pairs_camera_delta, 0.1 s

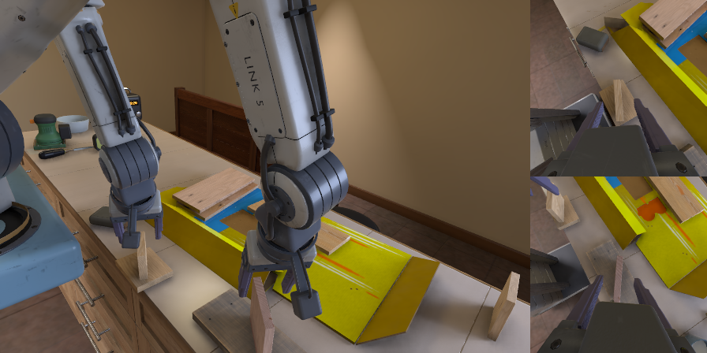R 0 169 483, -15 66 74, 98 -1 21, 56. L -254 120 643, -24 58 78, 94 -7 35, 56. Camera 494, 8 -91 -40

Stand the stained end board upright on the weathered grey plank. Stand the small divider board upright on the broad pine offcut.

R: position x=+5 y=-42 z=-23 rotation rx=+0.0 ry=-0.1 rz=+0.1 | L: position x=+5 y=-41 z=-23 rotation rx=+0.1 ry=-0.1 rz=+0.2
